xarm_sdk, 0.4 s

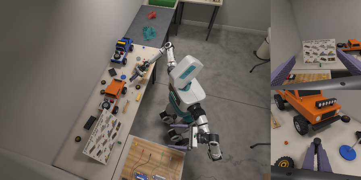R 416 -495 874, 81 12 -58, 15 -99 0, 9. L 364 366 1307, 82 -48 -30, -50 -86 1, 128. Base. Camera 634 659 2441, -12 -54 -84, -95 32 -7
right.set_servo_cartesian([415.8, -494.7, 874.2, -179.8, -54.6, 8.5])
right.set_gripper_position(57)
left.set_servo_cartesian([364.0, 365.8, 1307.3, 177.7, -72.8, -27.9])
left.set_gripper_position(850)
base.move(0.0, 0.0, 0.0)

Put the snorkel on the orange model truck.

right.set_servo_cartesian([446.2, -472.9, 969.8, -179.9, -54.4, 14.1])
right.set_gripper_position(0)
base.move(0.1, 0.0, 0.0)
